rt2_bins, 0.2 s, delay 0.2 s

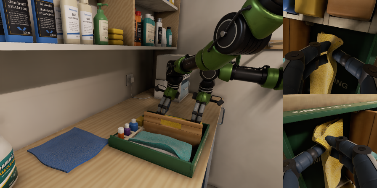R 377 -158 69, 11 47 -88, 0 88 47, 0, tips 0 -15 144, 12 0 145, -12 4 147. L 540 -166 69, 19 46 -87, 4 -88 -46, 0, tips 0 11 144, 12 -6 147, -12 -6 145. Base. Camera 292 553 386, 43 -86 -27, -89 -45 2

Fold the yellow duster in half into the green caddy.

0 127 128 129 126 130 128 252 128 117 131 128 142 132 128 142 132 128 128 129 128 128 128 250 128 139 131 128 114 131 128 116 130 128 128 128
